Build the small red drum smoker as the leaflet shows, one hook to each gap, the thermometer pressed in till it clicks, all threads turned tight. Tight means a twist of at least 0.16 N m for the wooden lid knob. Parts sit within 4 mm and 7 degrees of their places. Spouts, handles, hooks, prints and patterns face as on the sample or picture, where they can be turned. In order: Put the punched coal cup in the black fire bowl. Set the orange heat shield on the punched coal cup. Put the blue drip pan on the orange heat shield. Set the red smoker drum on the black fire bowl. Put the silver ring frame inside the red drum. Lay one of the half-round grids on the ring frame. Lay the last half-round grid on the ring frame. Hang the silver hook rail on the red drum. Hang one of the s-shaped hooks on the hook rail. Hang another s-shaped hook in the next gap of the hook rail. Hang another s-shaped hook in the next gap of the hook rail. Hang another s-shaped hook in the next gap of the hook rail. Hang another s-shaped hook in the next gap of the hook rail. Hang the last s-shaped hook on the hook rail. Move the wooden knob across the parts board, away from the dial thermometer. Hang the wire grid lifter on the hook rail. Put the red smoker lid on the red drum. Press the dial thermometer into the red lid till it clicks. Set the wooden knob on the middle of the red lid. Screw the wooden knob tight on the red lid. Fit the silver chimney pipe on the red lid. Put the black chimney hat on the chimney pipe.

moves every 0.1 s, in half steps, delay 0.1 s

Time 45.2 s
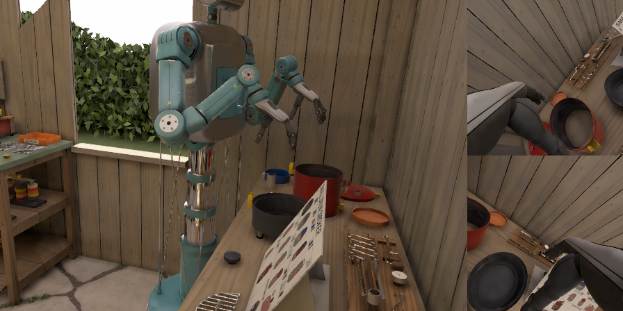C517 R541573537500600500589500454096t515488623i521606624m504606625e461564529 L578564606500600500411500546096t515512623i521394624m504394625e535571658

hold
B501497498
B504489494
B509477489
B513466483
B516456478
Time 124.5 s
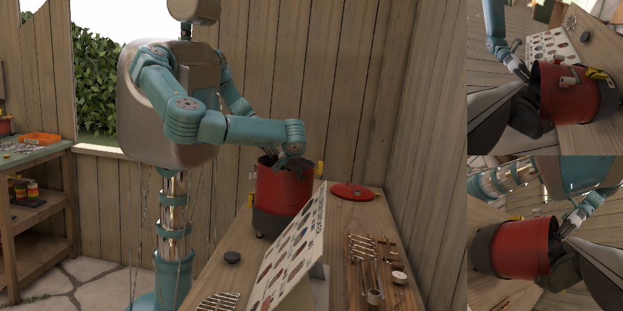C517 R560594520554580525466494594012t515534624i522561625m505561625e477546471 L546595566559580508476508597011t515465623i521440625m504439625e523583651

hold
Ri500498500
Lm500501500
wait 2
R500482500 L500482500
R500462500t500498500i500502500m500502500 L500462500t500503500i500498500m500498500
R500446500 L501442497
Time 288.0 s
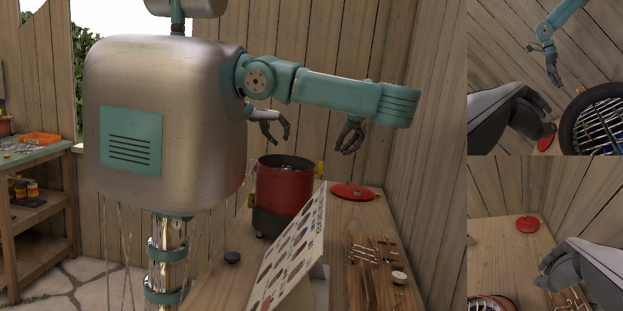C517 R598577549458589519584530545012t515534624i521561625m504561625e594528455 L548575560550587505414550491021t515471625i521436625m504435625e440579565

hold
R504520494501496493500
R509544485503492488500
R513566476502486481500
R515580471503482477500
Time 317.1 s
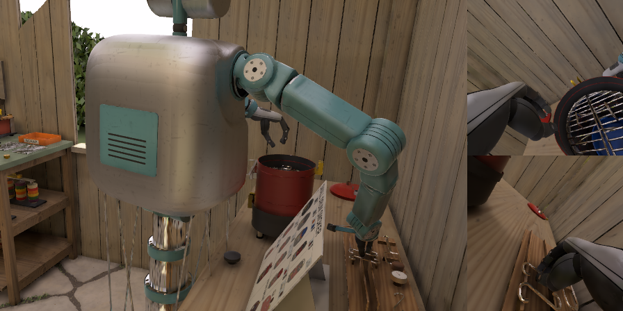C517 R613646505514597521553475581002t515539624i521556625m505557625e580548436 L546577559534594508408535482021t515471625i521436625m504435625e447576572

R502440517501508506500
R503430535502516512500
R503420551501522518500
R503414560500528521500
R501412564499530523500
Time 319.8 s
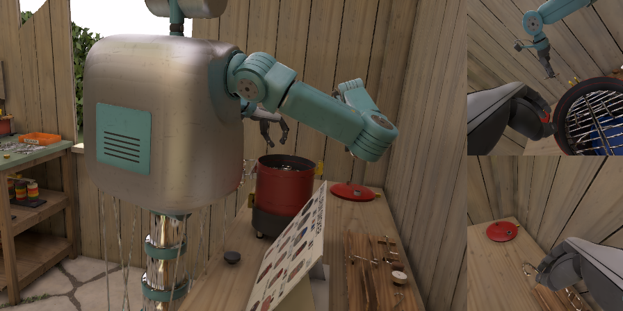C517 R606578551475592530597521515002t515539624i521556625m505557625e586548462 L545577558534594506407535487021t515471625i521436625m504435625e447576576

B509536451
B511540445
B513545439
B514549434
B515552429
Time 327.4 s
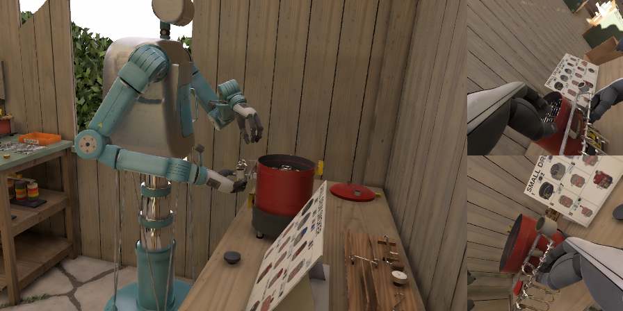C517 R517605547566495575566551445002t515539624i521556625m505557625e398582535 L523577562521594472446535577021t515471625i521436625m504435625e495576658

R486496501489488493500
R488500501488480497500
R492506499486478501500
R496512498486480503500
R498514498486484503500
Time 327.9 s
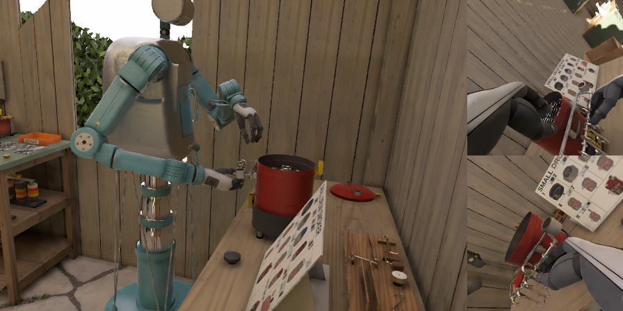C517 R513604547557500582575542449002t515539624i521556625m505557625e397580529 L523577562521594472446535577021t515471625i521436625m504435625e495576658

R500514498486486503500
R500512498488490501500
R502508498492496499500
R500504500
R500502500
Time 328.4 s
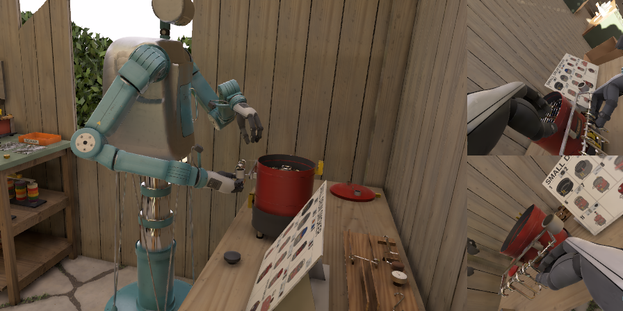C517 R513608547548510587579538452002t515539624i521556625m505557625e400580524 L523577562521594472446535577021t515471625i521436625m504435625e495576658

hold
hold
hold
R502502498504486502500
R504504496508474501500
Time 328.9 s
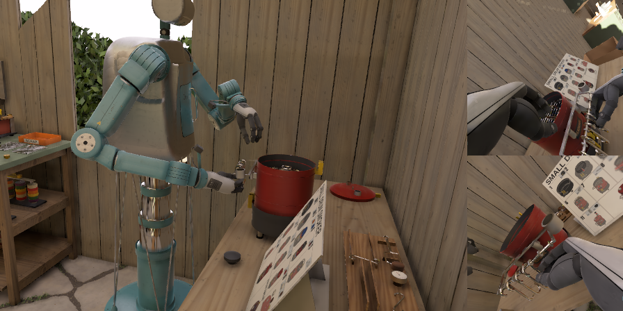C517 R513608547547510588580538453002t515539624i521556625m505557625e400580524 L523577562521594472446535577021t515471625i521436625m504435625e495576658

R503504494506480500500
hold
hold
hold
R500502500
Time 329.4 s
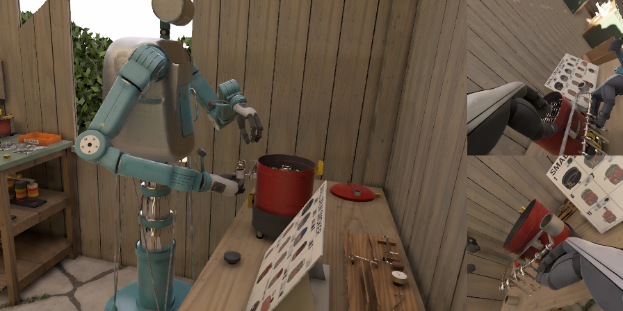C517 R513608546536507593584540464002t515539624i521556625m505557625e405581520 L523577562521594472446535577021t515471625i521436625m504435625e495576658

hold
hold
Rt500502499i500499500
Rt499500500i500499500
Rt500499500i500501500m500501500
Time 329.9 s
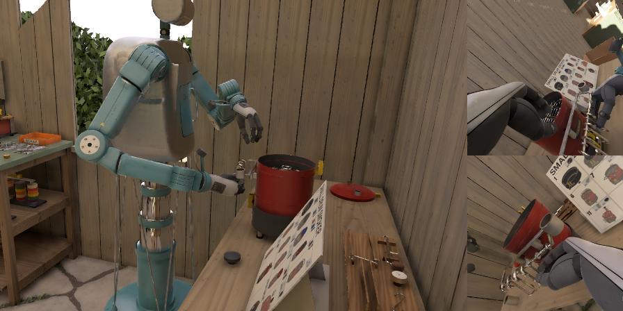C517 R513609546536507593584540464002t515539624i521556625m505557625e405581520 L523577562521594472446535577021t515471625i521436625m504435625e495576658

Rt500498500i500502500m500502500
Rt500497500i500503500m500503500
Ri500503500
Rt500496500m500501500
hold
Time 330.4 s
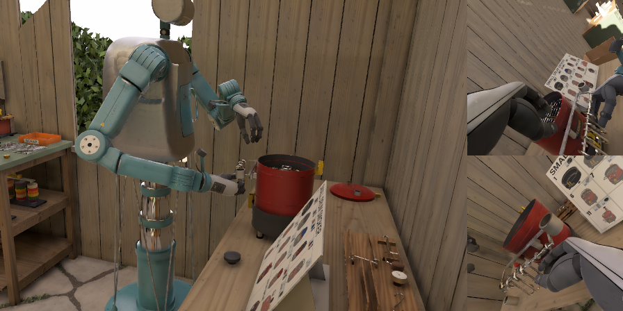C517 R513609546537507593584540464009t515536624i521559625m505560625e405581520 L523577562521594472446535577021t515471625i521436625m504435625e495576658

hold
Ri500501500
hold
hold
hold
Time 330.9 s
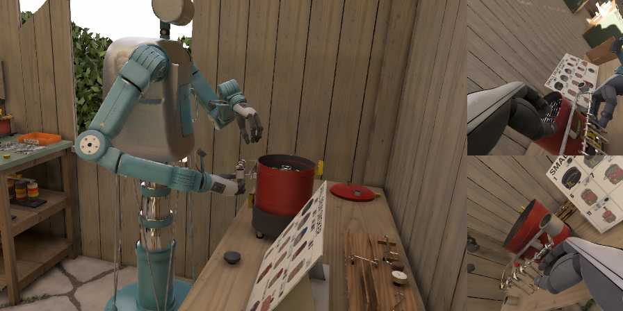C517 R513609546537507593584540464012t515533624i521560625m505560625e405581520 L523577562521594472446535577021t515471625i521436625m504435625e495576658

hold
hold
R500500498
R497500488
R492500477
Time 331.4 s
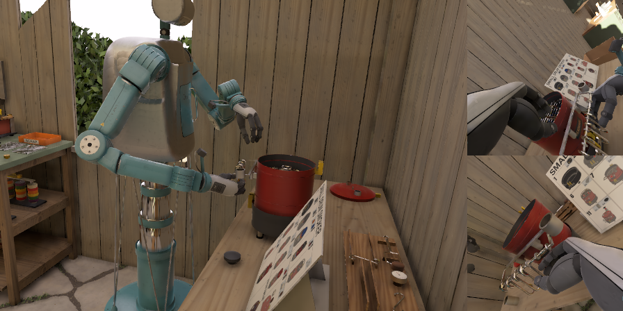C517 R513609546537507593584540464012t515533624i521560625m505560625e405581520 L523577562521594472446535577021t515471625i521436625m504435625e495576658

R485500469
R481500461t500496500i500504500m500504500
R468500456t500490500i500509500m500510500
R458500451496502500500
R455498440486504501500
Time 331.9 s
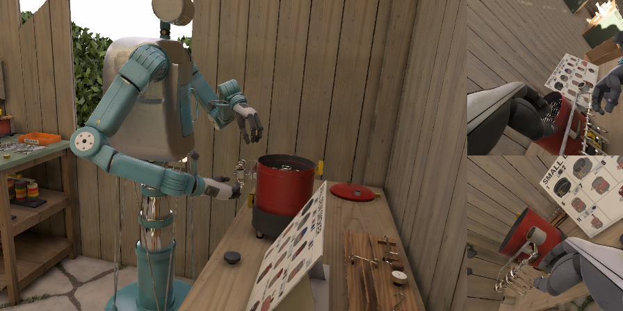C517 R507609536537508593584540463023t515528624i521566625m505566625e402578519 L523577562521594472446535577021t515471625i521436625m504435625e495576658

R462492429476508502500
R490480423470512502500
R518468422470514506500
R542458428475514510500
R559450435479514514500
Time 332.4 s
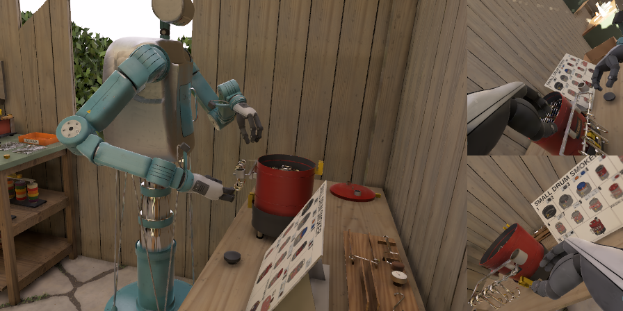C517 R504604517544530585579533448031t515524624i521569625m504570625e396570513 L523577562521594472446535577021t515471625i521436625m504435625e495576658

R566440444483516515500
R566432452488516519500
R563426457492516521500
R557420457494516523500
R543418462494516525500
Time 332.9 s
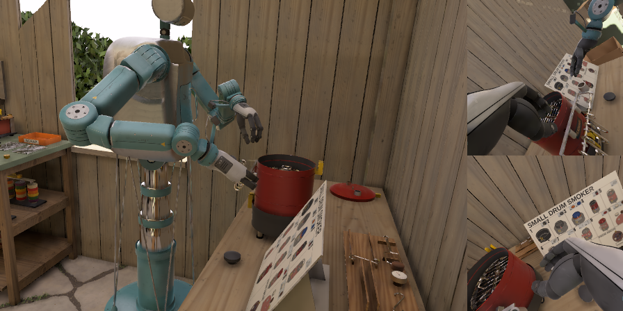C517 R521588503548548574565537434031t515524624i521569625m504570625e407557491 L523577562521594472446535577021t515471625i521436625m504435625e495576658

R529422467496516524500
R516436479500512520500
R509456487501508514500
R503478494501504508500
hold
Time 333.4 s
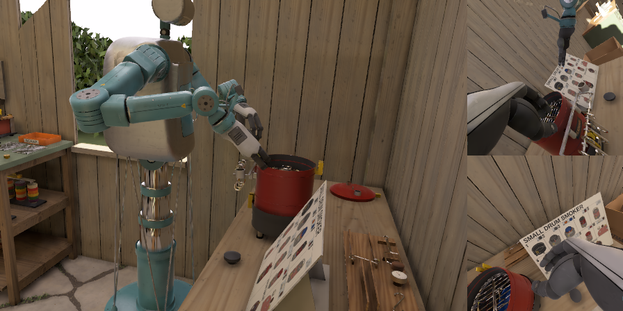C517 R527572496546557567550546427031t515524624i521569625m505570625e419545481 L523577562521594472446535577021t515471625i521436625m504435625e495576658

R500500500
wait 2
B500498502
B499493508
B497485517
B496476527
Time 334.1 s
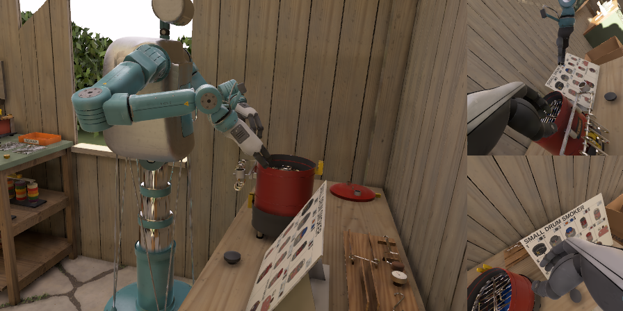C517 R529572496545558568551546427031t515524624i521569625m505570625e421544479 L524577562521594472445535576021t515471625i521436625m504435625e494576657

B495468535
B494462543
B493456551
R500500498 B493450557
B492444563
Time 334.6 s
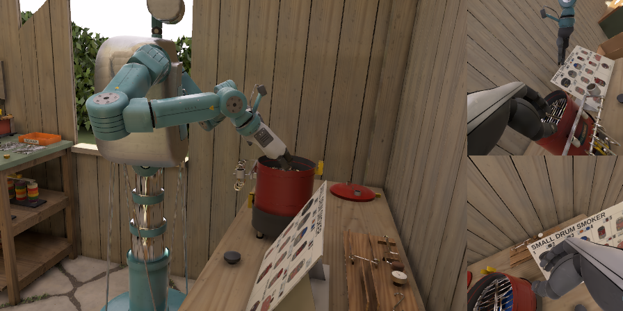C517 R541572493533558575562546437031t515524624i521569625m505570625e436544461 L526577557525594476433535566021t515471625i521436625m504435625e483576647

B492440568
B492436572
B492434575
B492432577
B492431578
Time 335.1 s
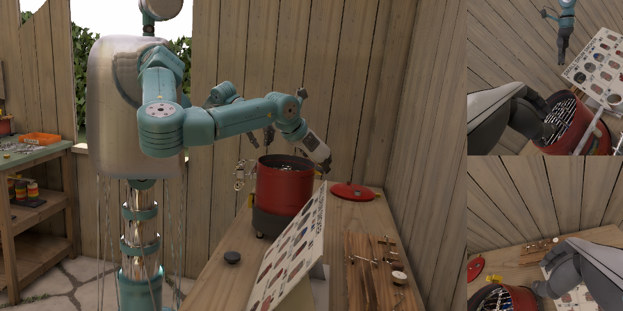C517 R565572492512558581577546456031t515524624i521569625m505570625e471544433 L532577549531594484418535546021t515471625i521436625m504435625e466576626

B492431578
B492433577
B492435574
B492437571
B492441567
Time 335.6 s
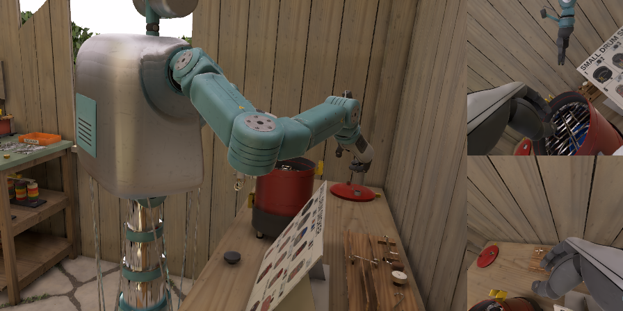C517 R589572498488558581587546480031t515524624i521569625m505570625e516544414 L541577544534594494408535520021t515471625i521436625m504435625e456576597

B492446561
B493452555
B494458549
B495464541
B495471532
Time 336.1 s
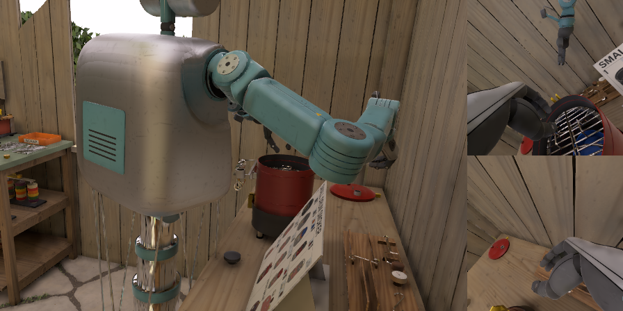C517 R605572507470558576589546499031t515524624i521569625m505570625e554544410 L549577541535594501406535499021t515471625i521436625m504435625e454576574

B496479524
B497487516
B499494507
hold
hold
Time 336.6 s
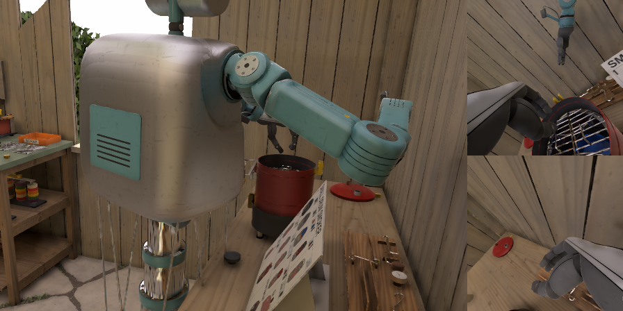C517 R610572510465558574589546505031t515524624i521569625m505570625e568544410 L551577541535594504406535493021t515471625i521436625m504435625e454576566

hold
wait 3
Ri500502501
Rt500493502i500510503m500491495
Rt500480502i498523502m500479480
Rt500470500i495530499m501474461
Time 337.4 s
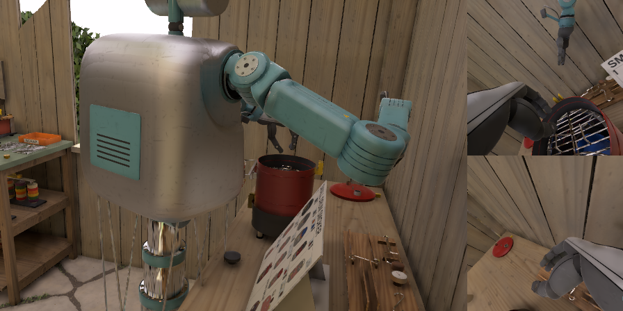C517 R609572510466558574589546505033t515522624i521572626m505569624e568544410 L551577541535594504406535493021t515471625i521436625m504435625e454576566

Rt500471497i495526496m502482460
Rm501494471
Rm500500486
Rm500500494
hold
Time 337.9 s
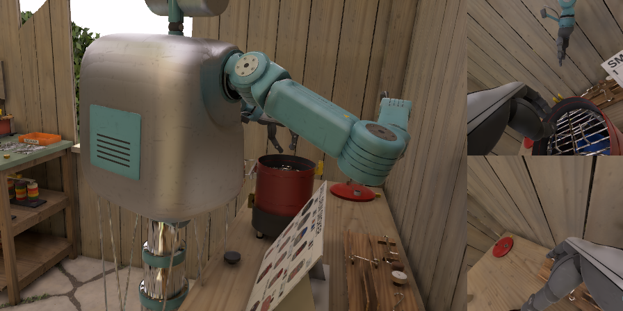C517 R609572510466558574589546505068t515489623i516602625m506544577e568544410 L551577541535594504406535493021t515471625i521436625m504435625e454576566

hold
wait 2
R503518488493504500500t500510501i499496500
R509540471484508499500t500515501i499490500
R513564456476514497500t500516499i499490500
R516578447470518497500t500513493i500494499
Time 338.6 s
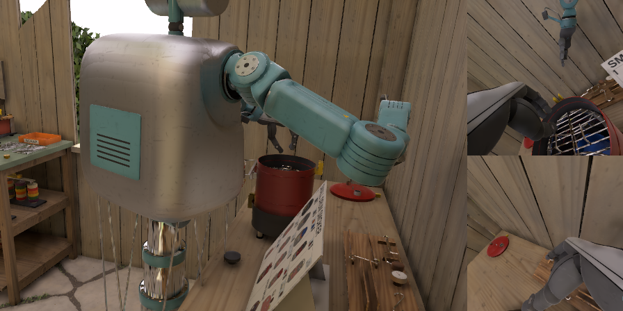C517 R610576507468562572589546500059t515496624i515596626m506543575e567544410 L551577541535594504406535493021t515471625i521436625m504435625e454576566

R515586442467520494500t501513485i501493491
R516588440467520494500t501510484i501490484e497496495
R513588439467520494500t501509489i501489483e502494499
R512586437465520496500t501511495i501491489e507492503
R509584437465520496500t501510498i501490496e513492508
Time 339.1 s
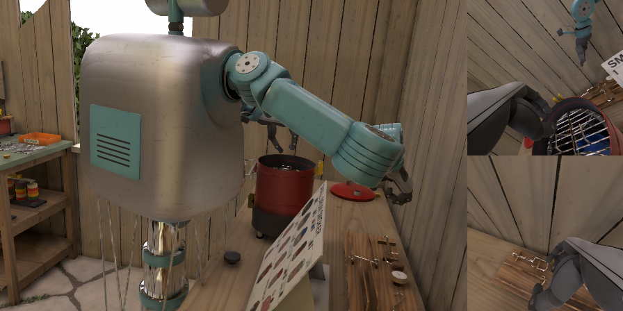C517 R615599492482581556588539473031t516516608i516580612m506543575e565544408 L551577541535594504406535493021t515471625i521436625m504435625e454576566

R509582437465520496500t501512499i501490499
R507580434465520496500i502488500
R505576432467520494500i501495500
R504574430467520494500i500495500
R503570429465520496500t500497500i500499499
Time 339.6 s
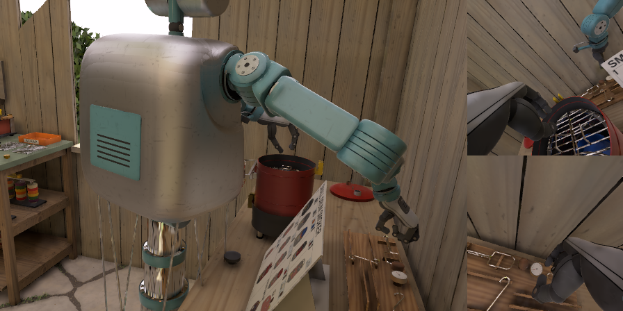C517 R618621473493595530582522447009t517530606i518565608m506543575e568544411 L551577541535594504406535493021t515471625i521436625m504435625e454576566

R500564428468518496500t499495500i500496499m500500498
R500556431470516497500t500499500i500498500m500501500
R499542444476514497500t500499500i500499500m500501500
R499528464483510497500t500503499i500499499m500501499
R500514483t500504500i500499500m500500501
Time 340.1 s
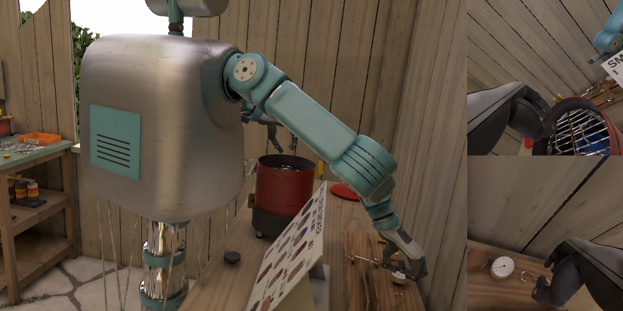C517 R618637454499600504573503431010t517528606i518563608m506543574e567553415 L551577541535594504406535493021t515471625i521436625m504435625e454576566

Rt500502500i500498500m500500499
R499500498i500500501m500500501
Rt500501500i500499500
Ri500501500
R501500502
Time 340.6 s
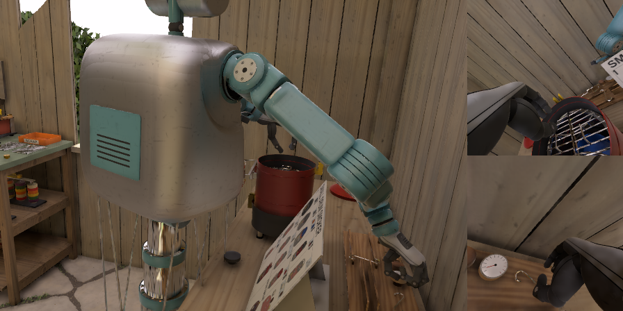C517 R618638452500600500571500430007t517531606i518562608m506544574e566555415 L551577541535594504406535493021t515471625i521436625m504435625e454576566

hold
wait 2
R498518497498500501500i500499500
R495536493
R496544491
R497542492500498500500
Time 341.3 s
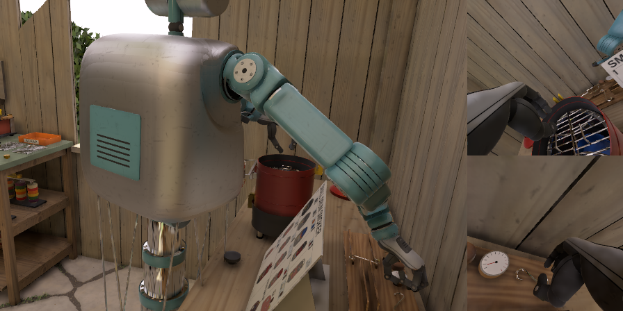C517 R618641452500600500571500430007t517532606i518563608m506544574e565557416 L551577541535594504406535493021t515471625i521436625m504435625e454576566

R497536495
R498528497e497512510
R499520498
R500514500
R500510500
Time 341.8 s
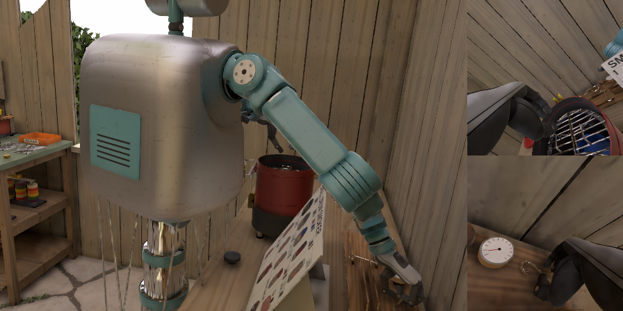C517 R617651450500600500572500430006t517532606i518562608m506544574e563562419 L551577541535594504406535493021t515471625i521436625m504435625e454576566

hold
hold
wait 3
R500502500
hold
R500504500
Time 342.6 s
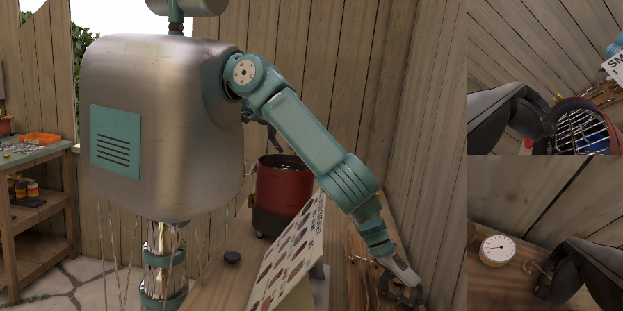C517 R617652450500600500572500430006t517532606i518562608m506544574e563563419 L551577541535594504406535493021t515471625i521436625m504435625e454576566

hold
R500502500
R500502500
hold
hold
Rt500505500i500495500
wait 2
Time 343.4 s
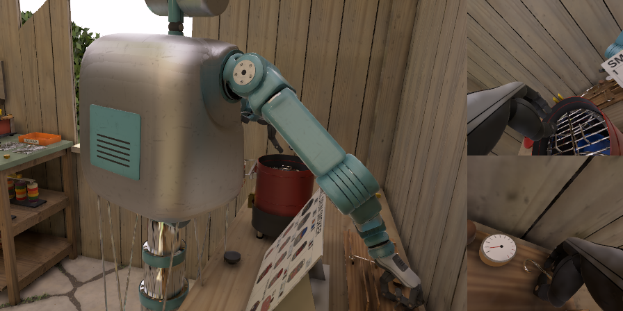C517 R617653450500600500572500430004t517533606i518560608m506544574e563563420 L551577541535594504406535493021t515471625i521436625m504435625e454576566

Ri500495500
hold
Rt500501500i500496500
Rt500502500i500496500
Ri500496500
Rt500503500
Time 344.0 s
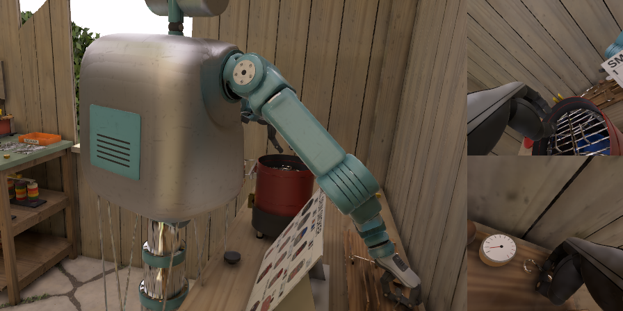C517 R617653450500600500572500430000t517537606i519554608m506544574e563563420 L551577541535594504406535493021t515471625i521436625m504435625e454576566

Rt500499500i500500501
Rt501502499i501499499m500500499
Rt501503498i501497498m500500497
hold
Rm500500497
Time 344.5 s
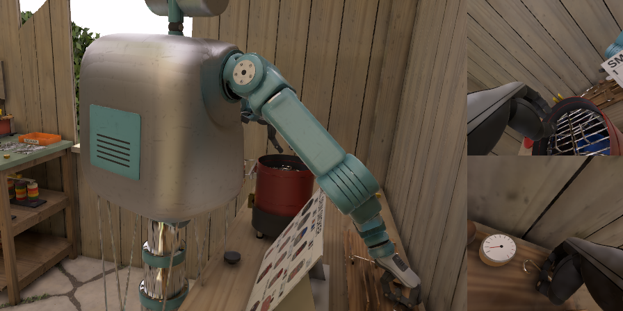C517 R617653450500600500572500430000t518538606i519553608m506544574e563563420 L551577541535594504406535493021t515471625i521436625m504435625e454576566

Rm500500497
Rm500500497
Rm500500497
hold
R500502500m500500497
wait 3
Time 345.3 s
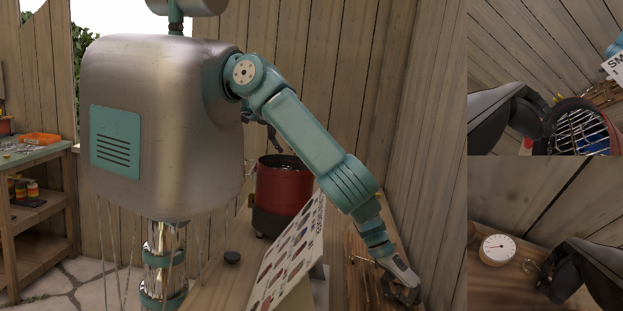C517 R617653450500600500572500430000t518538606i520553607m506544566e563563420 L551577541535594504406535493021t515471625i521436625m504435625e454576566

R500496500
R500488500
R500482500
R500480500
R500474500
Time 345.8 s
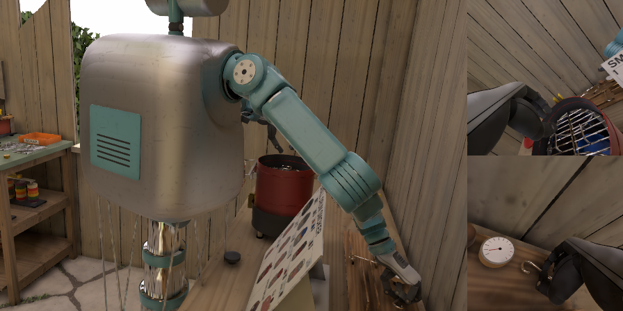C517 R617650450500600500572500430000t518538606i520553607m506544565e563562419 L551577541535594504406535493021t515471625i521436625m504435625e454576566

R502466503500496500500
R499464513500488500500
R500462524500480500500
R498468536500472500500
R499472543500464500500
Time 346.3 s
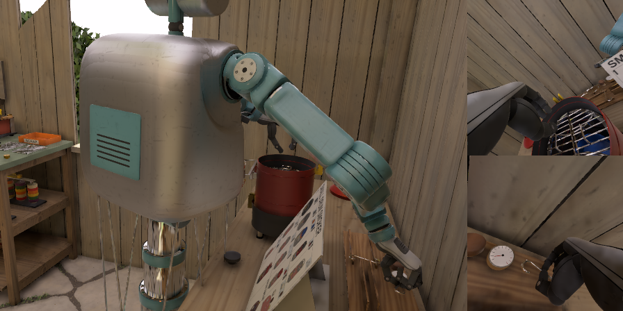C517 R617641454500600500579500438000t518538606i520553607m506544565e566556415 L551577541535594504406535493021t515471625i521436625m504435625e454576566

R498480546500462500500
R499486547500462500500
R499490547500462500500
R499490547501460502500
R497494547501460502500e515486507
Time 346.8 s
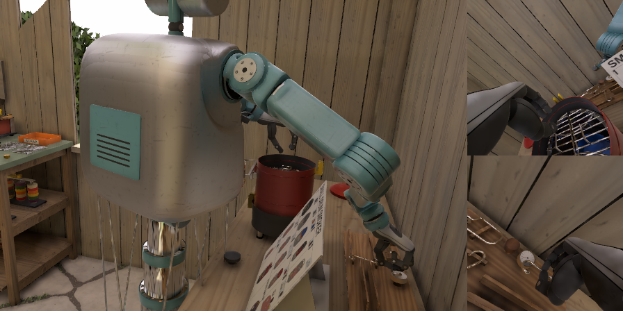C517 R617637466500600499595500469000t518538606i520553607m506544565e569551416 L551577541535594504406535493021t515471625i521436625m504435625e454576566

R498494546500462500500
R499496547500462500500
R499496547500462500500
R498498546500462500500
R498498546501462502500
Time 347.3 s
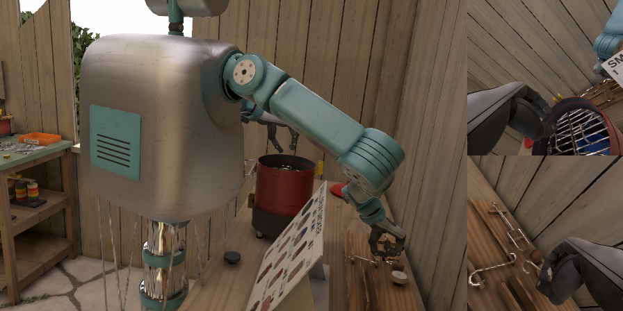C517 R616636477500600499600500501000t518538606i520553608m506544565e571550418 L551577541535594504406535493021t515471625i521436625m504435625e454576566

R498500546503462500500
R499500547502462499500
R499502547500462500500
R497502547501462502500
R497504547501462502500
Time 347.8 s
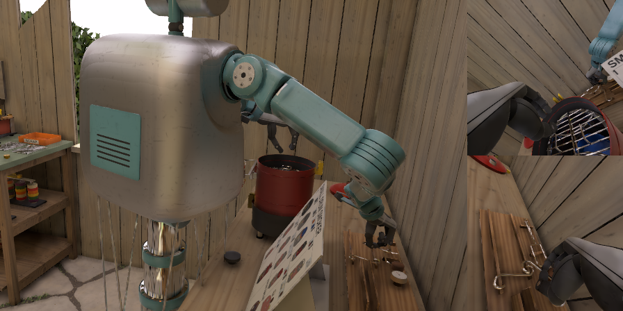C517 R616636491500600499592500538000t518538606i520553608m506544565e573551421 L551577541535594504406535493021t515471625i521436625m504435625e454576566

R498504546500462500500
R499506547502462499500
R499508547502462499500
R498508546501460502500
R497510544501462502500
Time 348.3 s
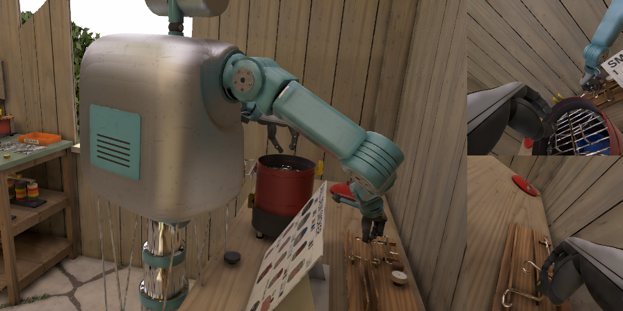C517 R615638503500600500573500568000t518538606i520553608m506544565e576553426 L551577541535594504406535493021t515471625i521436625m504435625e454576566

R500516537500468500500
R499522530500474500500
R500526520500484500500
R499528508
R498520501
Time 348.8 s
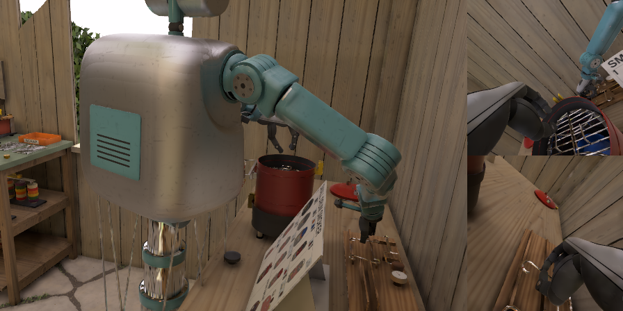C517 R615643511500600500556500583000t518538606i520553608m506544565e578555434 L551577541535594504406535493021t515471625i521436625m504435625e454576566

hold
hold
hold
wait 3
R502510499
R503518500
